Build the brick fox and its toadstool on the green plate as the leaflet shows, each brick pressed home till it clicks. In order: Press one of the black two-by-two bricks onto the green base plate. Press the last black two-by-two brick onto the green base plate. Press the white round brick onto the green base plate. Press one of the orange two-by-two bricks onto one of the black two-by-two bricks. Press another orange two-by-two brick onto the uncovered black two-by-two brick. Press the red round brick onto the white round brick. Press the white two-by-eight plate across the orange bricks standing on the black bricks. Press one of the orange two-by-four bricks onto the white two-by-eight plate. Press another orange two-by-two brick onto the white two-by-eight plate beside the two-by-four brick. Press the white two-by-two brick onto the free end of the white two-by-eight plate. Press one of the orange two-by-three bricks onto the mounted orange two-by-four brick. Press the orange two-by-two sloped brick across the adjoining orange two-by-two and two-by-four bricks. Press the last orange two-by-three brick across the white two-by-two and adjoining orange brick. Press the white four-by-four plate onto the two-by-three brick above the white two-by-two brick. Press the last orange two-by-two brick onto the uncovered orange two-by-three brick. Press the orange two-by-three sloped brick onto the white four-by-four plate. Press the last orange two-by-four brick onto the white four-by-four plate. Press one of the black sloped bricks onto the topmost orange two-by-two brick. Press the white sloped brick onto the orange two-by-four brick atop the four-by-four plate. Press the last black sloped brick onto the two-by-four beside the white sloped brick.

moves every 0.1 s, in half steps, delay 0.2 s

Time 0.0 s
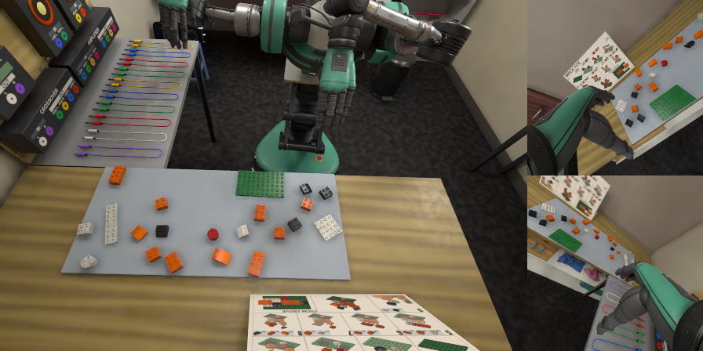C558 R447602433501600500489501401096t515488623i521606624m504606625r487607622l472604602e436619507 L538609368500600500511500599096t515512623i521394624m504394625r487393622l472396602e620590411

hold
L506488501
L512472504
L533464507500504500500
L559468512500508500500
L585480516500512500500
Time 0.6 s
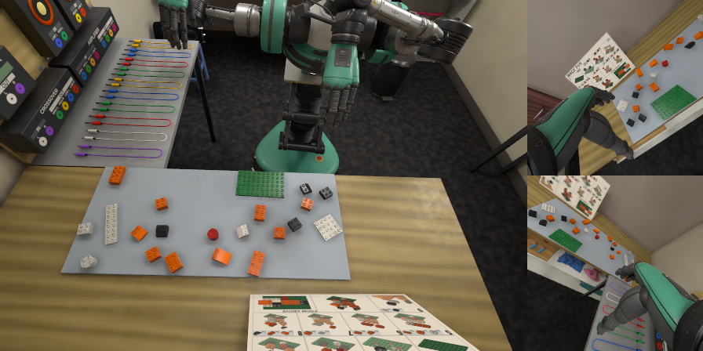C558 R447602433501600501489501401096t515488623i521606624m504606625r487607622l472604602e436619507 L541605368500600500512500599096t515512623i521394624m504394625r487393622l472396602e622588412

L598494520500512500500e593516513
R502498500 L602504521500510500500e602524521
L600512520500510500500e597528526
L600514520502508500500e592532531
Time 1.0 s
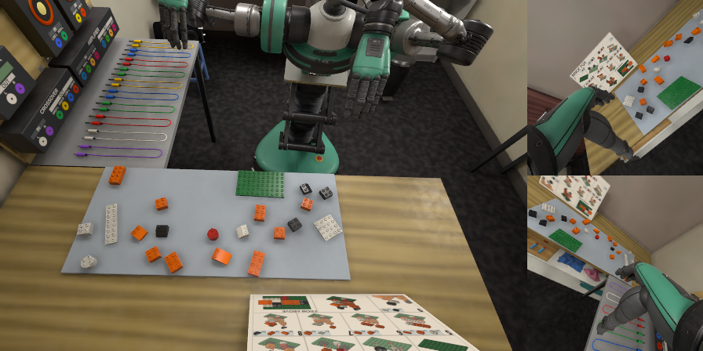C558 R447602433501600501489501401096t515488623i521606624m504606625r487607622l472604602e436619507 L560603372500600499520501598096t515512623i521394624m504394625r487393622l472396602e641592414

L600516520502508498500e589532539
L600514520500508498500e586532546
L600516520500508498500
L602516521502510500500
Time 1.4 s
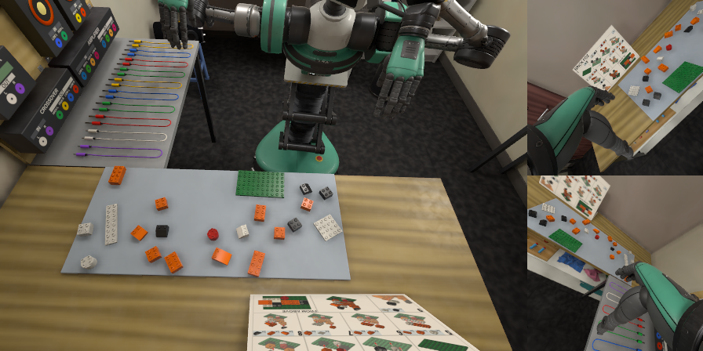C558 R447602433501600501489501401096t515488623i521606624m504606625r487607622l472604602e436619507 L581606376500600499526501596096t515512623i521394624m504394625r487393622l472396602e660599422

L600514518502510500500
L596514518500510498500
L586514518500510498500
L570512515
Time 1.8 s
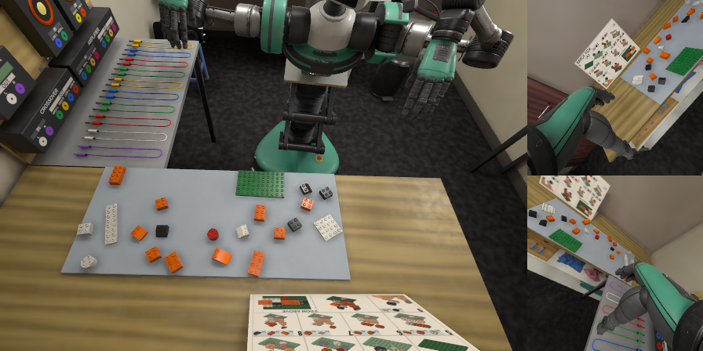C558 R447601433501600501489501401096t515488623i521606624m504606625r487607622l472604602e436619507 L602609380500600500533500594096t515512623i521394624m504394625r487393622l472396602e675607435

L555508511502504500500
L538504506
L520502503
L508502501
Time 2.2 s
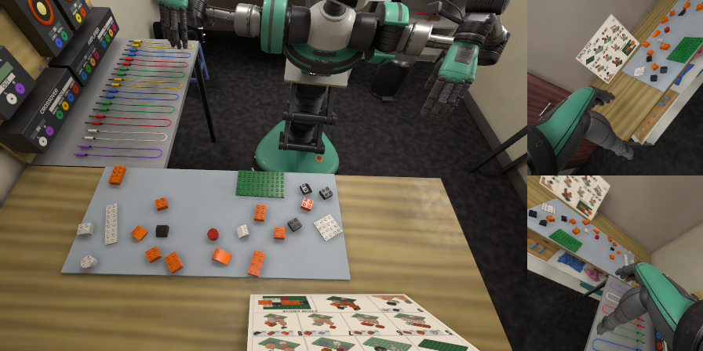C558 R447602433501600501489501401096t515488623i521606624m504606625r487607622l472604602e436619507 L615612383500600500537500593096t515512623i521394624m504394625r487393622l472396602e682611445

hold
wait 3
R498500502
R496502501
R492506501500502498500
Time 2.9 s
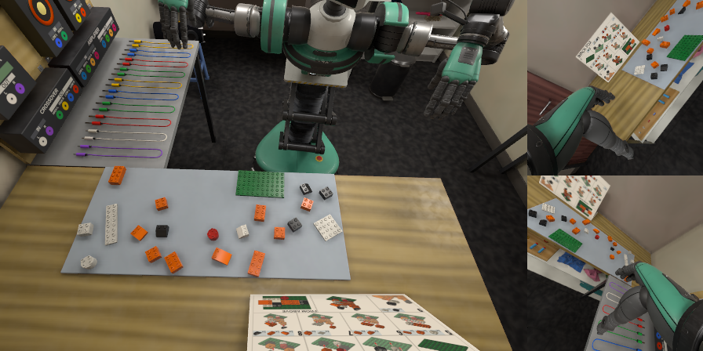C558 R447602433501600501489501401096t515488623i521606624m504606625r487607622l472604602e436619507 L616612383500600500537500593096t515512623i521394624m504394625r487393622l472396602e682611446

R488510502
R486512502501504496500e499512504
R484514501499504496500e501514504
R480516501499504496500e501514506
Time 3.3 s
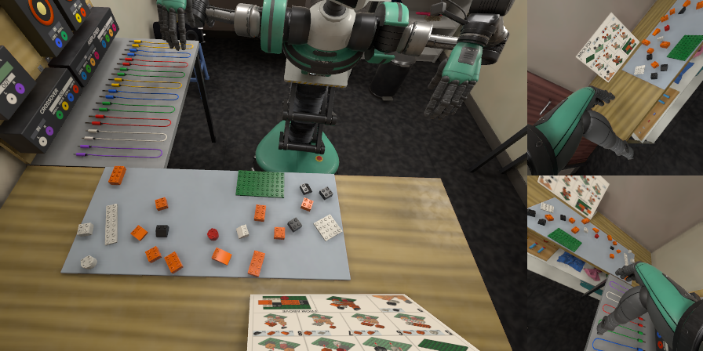C558 R445603433502600501488501401096t515488623i521606624m504606625r487607622l472604602e436621508 L616612383500600500537500593096t515512623i521394624m504394625r487393622l472396602e682611446

R477522502501504496500e501518508
R476524500501504494500e501522508
R474530500499504492500e503526507 Le502502498
R474536498499502492500e505530505 L500498500
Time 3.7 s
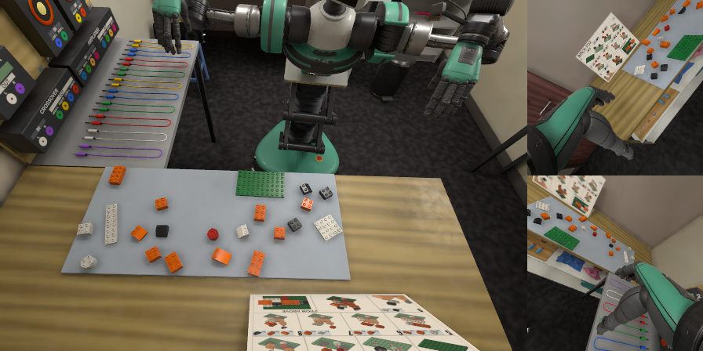C558 R441607434505600501485501401096t515488623i521606624m504606625r487607622l472604602e436624510 L616612383500600500537500593096t515512623i521394624m504394625r487393622l472396602e682611446

R476538496499502492500e506534503
R477544494500502490500e506536503
R479548491500500488500e506542499
R482556485500498486500e506548489
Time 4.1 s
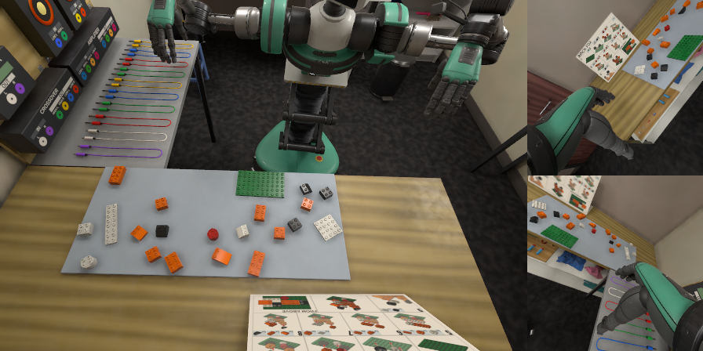C558 R436616433513599500483502401096t515488623i521606624m504606625r487607622l472604602e437631511 L615611383500600500537500593096t515512623i521394624m504394625r487393622l472396602e682610446

R489556478498496488500e508548487
R496562473498494486500e509548483
R503562466498492486500e510550477
R513562458498490486500e509552467
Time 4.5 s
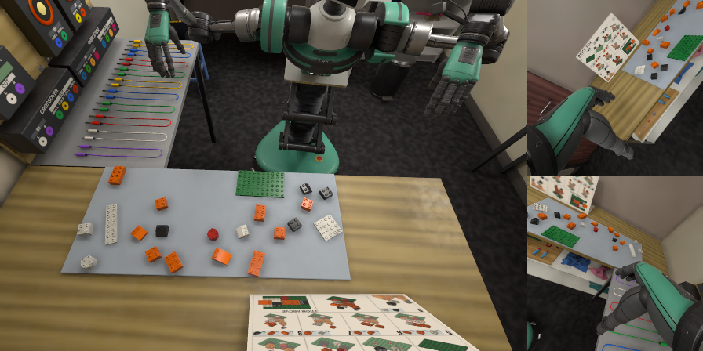C558 R433628428523597500486503401096t515488623i521606624m504606625r487607622l472604602e439641508 L615612383500600500537500593096t515512623i521394624m504394625r487393622l472396602e682611446

R524562449496486487500e512550461
R534560441496482487500e514550454
R547554433496480489500e515546446
R558550428496478489500e516544440
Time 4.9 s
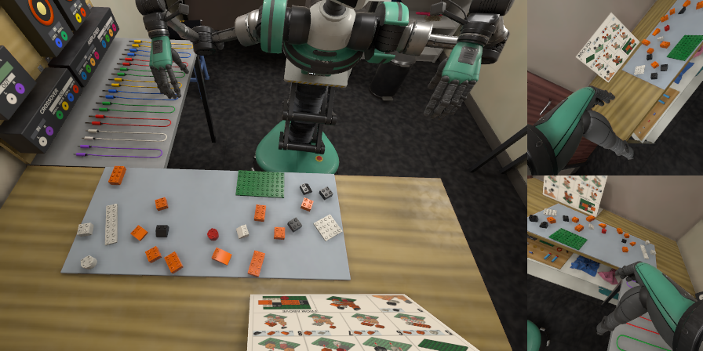C558 R437639420532595501494503400096t515488623i521606624m504606625r487607622l472604602e441651500 L615612383500600500537500593096t515512623i521394624m504394625r487393622l472396602e682611446

R571542422493474491500e519538434
R582534418493472493500e520532428
R593526416493470495500e523526423
R601520415492472497500e525520419
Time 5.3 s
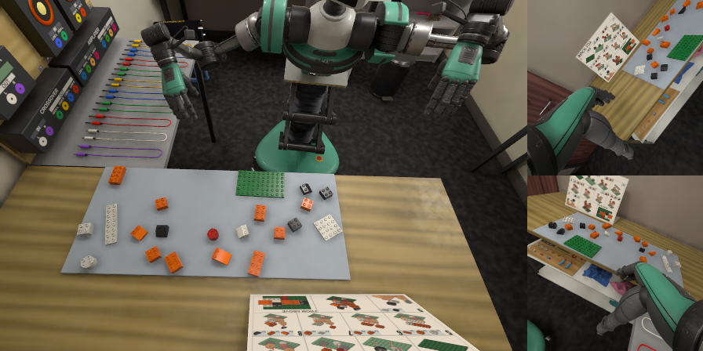C558 R450649404538592504512499401096t515488623i521606624m504606625r487607622l472604602e445659486 L615612383500600500537500593096t515512623i521394624m504394625r487393622l472396602e682611446

R609512414492476497500e528514415
R615506413495478495500e530508414
R619502414497482493500e532500412
R625500415499486494500e536490415
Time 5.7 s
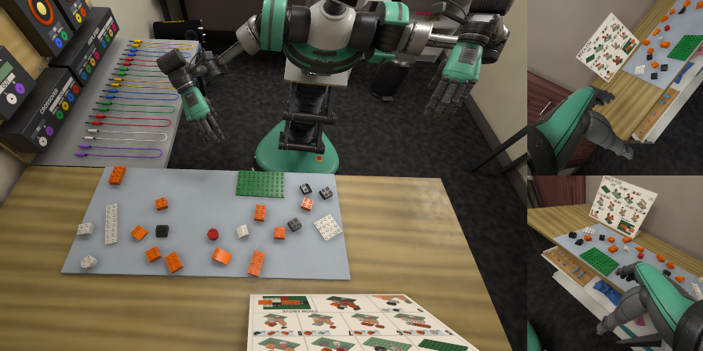C558 R472653387539592508531495405096t515488623i521606624m504606625r487607622l472604602e450662468 L616612383500600500537500593096t515512623i521394624m504394625r487393622l472396602e682611446

R628498419501488496500e540484417
R629494428502490498500e539476419
R630492436502492502500e540472425
R627492443499492506500e539466431
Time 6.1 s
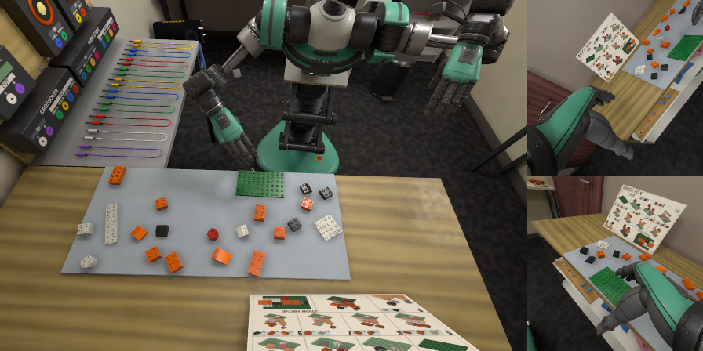C558 R498652370541590513542495410096t515488623i521606624m504606625r487607622l472604602e458658450 L615612383500600500537500593096t515512623i521394624m504394625r487393622l472396602e682611446

R619490450496494510500e538460437
R610492459496496512500e538458443
R603492466496496514500e539454449
R594496471494496515500e536452455
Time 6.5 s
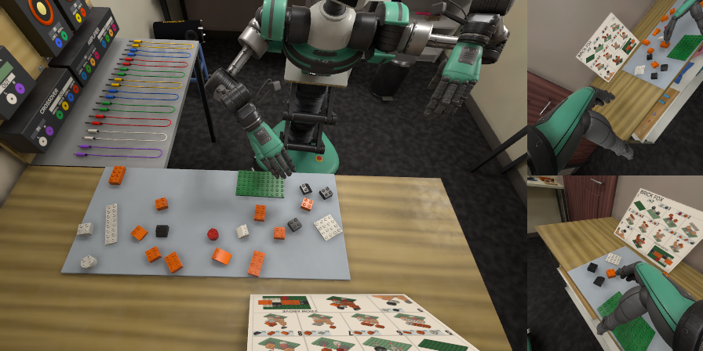C558 R526651357533593516548498412096t515488623i521606624m504606625r487607622l472604602e467649436 L616612383500600500537500593096t515512623i521394624m504394625r487393622l472396602e682611446

R581496475491498517500e533452461
R571498477491500517500e532454467
R560496479491500517500e531456471
R550496482491500517500e528458476
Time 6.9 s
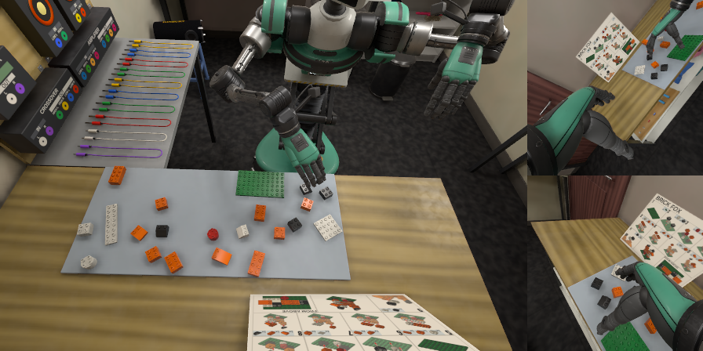C558 R542650352522597513551500414096t515488623i521606624m504606625r487607622l472604602e474639427 L616612383500600500537500593096t515512623i521394624m504394625r487393622l472396602e682611446

R541498484491500517500e526462480
R533496485490500515500e521464485
R526496488490502513500e518468489
R518494489492502511500e516472490
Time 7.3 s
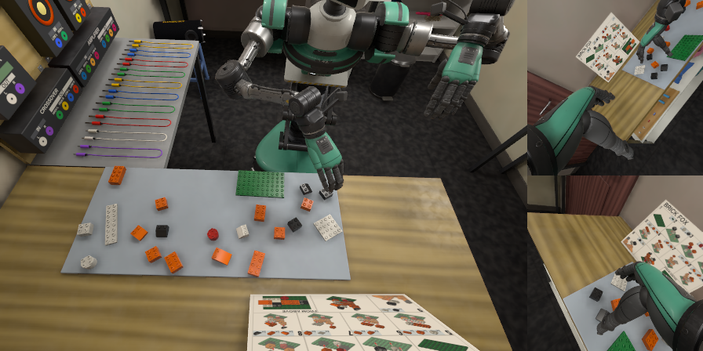C558 R552650348508599506551501414096t515488623i521606624m504606625r487607622l472604602e480630422 L616612383500600500537500593096t515512623i521394624m504394625r487393622l472396602e682611446

R514496490494500509500e513478492
R509498491495500507500e509484495
R507498495495502505500e507488497
R504498499
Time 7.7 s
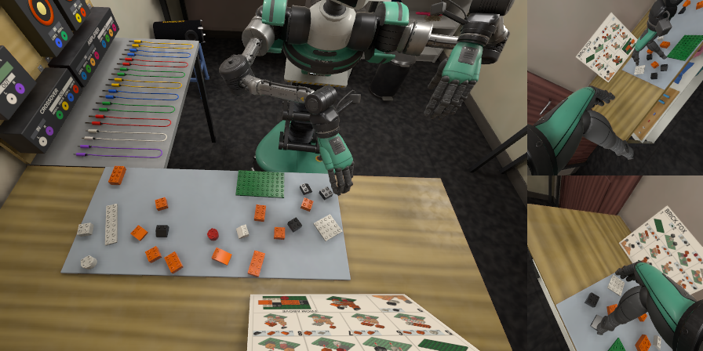C558 R555650345502600502550501414096t515488623i521606624m504606625r487607622l472604602e483625421 L616612383500600500537500593096t515512623i521394624m504394625r487393622l472396602e682611446

hold
hold
R500514500
R500532500
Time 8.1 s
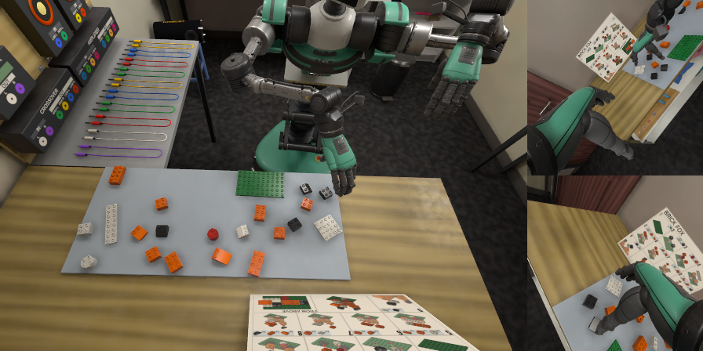C558 R556649345500600500549500413096t515488623i521606624m504606625r487607622l472604602e483625421 L616612383500600500537500593096t515512623i521394624m504394625r487393622l472396602e682611446

R500550502500498500500
R500556500
R498552500
R498540500
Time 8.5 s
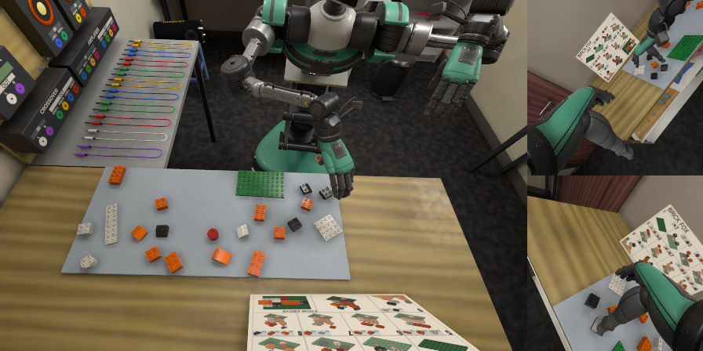C558 R556657345500600500550500414096t515488623i521606624m504606625r487607622l472604602e482629421 L616612383500600500537500593096t515512623i521394624m504394625r487393622l472396602e682611446

R500524502
R500512502
R500504500
hold
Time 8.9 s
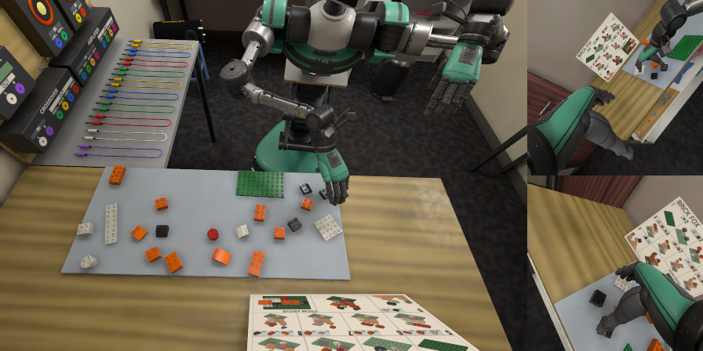C558 R556665345500600500550500414096t515488623i521606624m504606625r487607622l472604602e482632422 L616612383500600500537500593096t515512623i521394624m504394625r487393622l472396602e682611446

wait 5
Rr500499500
Ri501500500m501500500r500480501l501492504
Ri502500500m502500500r501448487l503463506
Rr502437457l507439486
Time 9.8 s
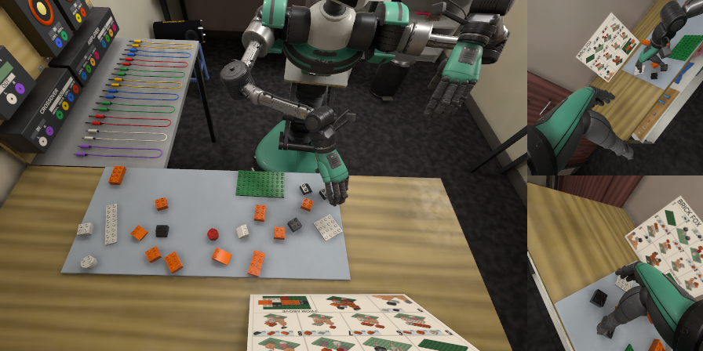C558 R556665345500600500550500414096t515488623i521606624m504606625r487606622l472604602e482632422 L616612383500600500537500593096t515512623i521394624m504394625r487393622l472396602e682611446

Ri502500500r502457447l507445457
Rr502485460l504473453
Rr501498486l501496471
Rr500500498l500501493
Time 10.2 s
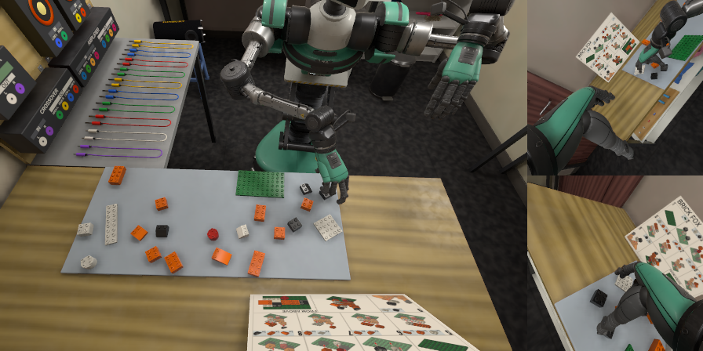C558 R556665345500600500550500414096t515488623i524605624m506606625r490540572l479538570e482632422 L616612383500600500537500593096t515512623i521394624m504394625r487393622l472396602e682611446

Rt500502501i500494501m500497500r500500497l500500497
R500502502t500508501i500489501m500492500l500500498
R502504502t500511501i500486501m500488500
R502506502t500512501i500488500m500488500
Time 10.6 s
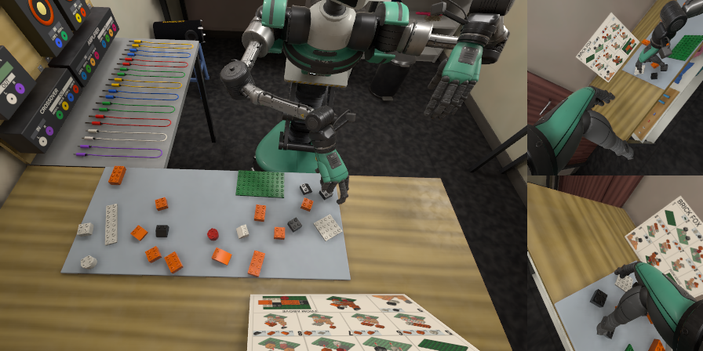C558 R556665345500600500550500414096t515489623i524602625m506605625r490540568l479539561e482633422 L616612383500600500537500593096t515512623i521394624m504394625r487393622l472396602e682611446

R504508501t500512500i500489500m500488500
R504508503t500512500i500489500m500488500
R504508503t500512500i500489500m501488500
R502508502t500512500i500496500m501488500
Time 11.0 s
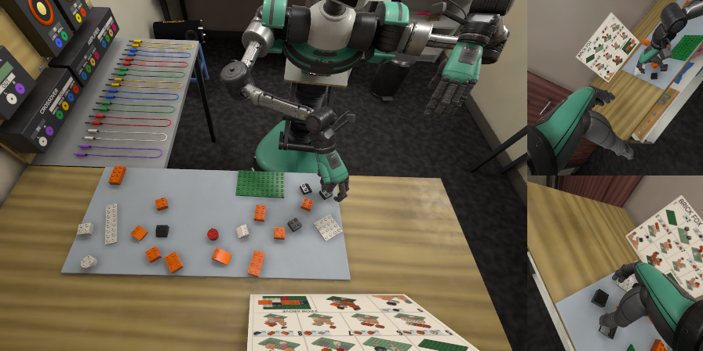C558 R556666345500600500550500414069t515504625i524586626m506590625r490540566l479539560e482633422 L616612383500600500537500593096t515512623i521394624m504394625r487393622l472396602e682611446

R502512502t500504500i500495500m500495500
R502518502t500503500m500496500
R500524500t500498500i500499500m500499500
R500528500t500505499i500498499m500496499r500500499l500500499e498506502
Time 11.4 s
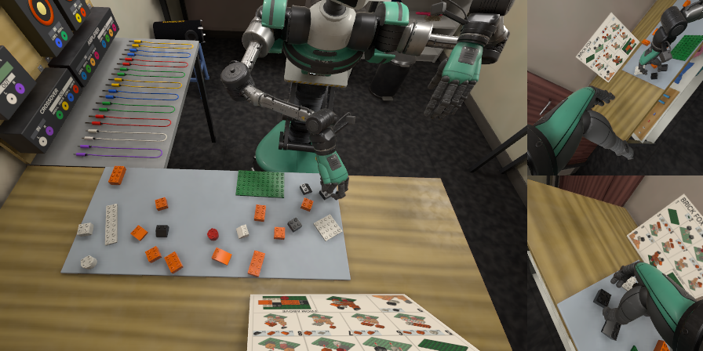C558 R557669346500600500550500414048t515515625i524577626m506578625r490540566l479539560e482635422 L616612383500600500537500593096t515512623i521394624m504394625r487393622l472396602e682611446

R500528500t500502500i500499500m500499500l501500500
R500524500t500503500i500498500m500498500
R500520500i500501500m500501500
R500514500
